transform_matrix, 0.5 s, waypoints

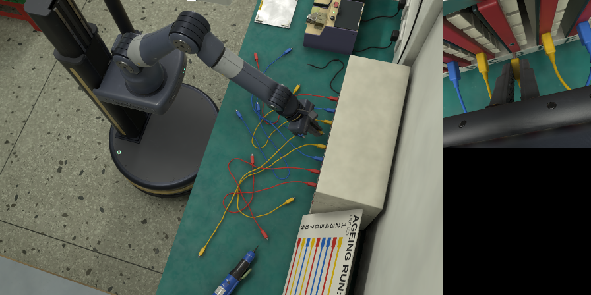R 729 -66 831, 61 -1 -79, -1 -100 1, 11. Base. Camera 754 -694 2248, -21 32 -92, 95 30 -11
matrix: 0.789 -0.009 0.614 0.729 -0.002 -1.000 -0.011 -0.066 0.614 0.008 -0.789 0.831; gripper: 0.011
base: 0.000 0.000 0.000

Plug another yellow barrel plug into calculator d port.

matrix: 0.789 -0.009 0.614 0.748 -0.002 -1.000 -0.011 -0.067 0.614 0.008 -0.789 0.830; gripper: 0.000
